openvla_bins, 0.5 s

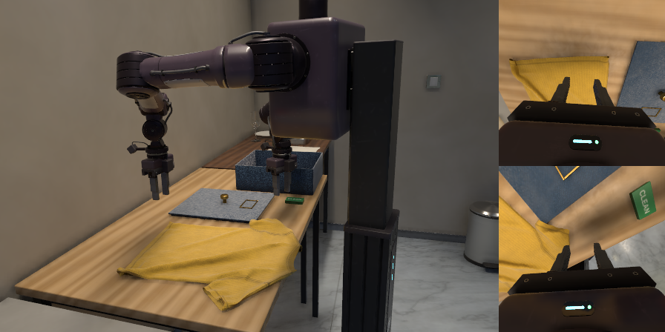R 114 84 1317, 2 97 25, 72 -19 67, 46. L -283 88 1206, 3 97 24, 36 -23 90, 46. Base. Camera 1333, -4 -96 -27

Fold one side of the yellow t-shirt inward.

115 140 121 122 68 114 106 144 147 166 124 108 125 106 128 128 128
